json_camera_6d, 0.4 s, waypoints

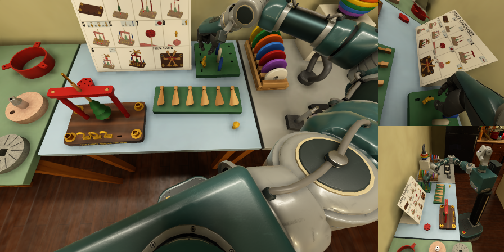R 67 -295 575, 1 28 96, -80 -58 18, 7, tips 15 31 124, 15 62 126, 6 44 74, -10 40 66, -21 39 59. Base. Camera 1326, 0 -41 -91
{"arm": {"position": [0.067, -0.295, 0.575], "rotation": [-0.603, 0.768, -0.215, -0.798, -0.577, 0.177], "gripper": 0.007, "thumb": [0.015, 0.031, 0.124], "index": [0.015, 0.062, 0.126], "middle": [0.006, 0.044, 0.074], "ring": [-0.010, 0.040, 0.066], "little": [-0.021, 0.039, 0.059]}, "base": [0.000, 0.000, 0.000]}

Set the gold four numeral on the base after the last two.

{"arm": {"position": [0.067, -0.296, 0.576], "rotation": [-0.952, 0.305, -0.033, -0.298, -0.890, 0.346], "gripper": 0.007, "thumb": [0.015, 0.031, 0.124], "index": [0.015, 0.062, 0.126], "middle": [0.006, 0.044, 0.074], "ring": [-0.010, 0.040, 0.066], "little": [-0.021, 0.039, 0.059]}, "base": [0.000, 0.000, 0.000]}
